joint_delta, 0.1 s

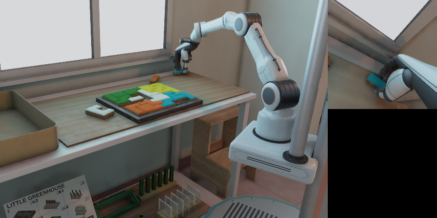R joints 35 41 66 -4 42 -21, 737 -423 42, 0 0 -100, 88 -47 0, 31, tips 21 40 177, 34 93 178, 9 91 179, -14 57 94, -31 55 84. Torso joints 360. Base. Camera -190 1336 570, 47 -80 -37, -85 -52 4

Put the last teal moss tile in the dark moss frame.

R500499503500498501486t501504499i500498500m500498498r500500500l501500500 B500500500
